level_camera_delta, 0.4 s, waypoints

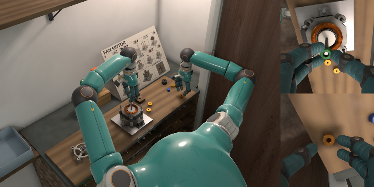R 223 980 1199, -1 100 3, -44 -3 90, 28, tips 0 -23 146, 12 22 147, -12 22 147. L -54 875 1025, 1 100 -1, -57 1 82, 9, tips 0 13 145, 12 -12 147, -12 -12 147. Base. Camera 1046, -1 64 77, 100 1 0

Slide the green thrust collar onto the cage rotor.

R498524499500500500491t500505500i500494500m500496500 L500551498500500500491t500498500i500503499m500502499 B500500500
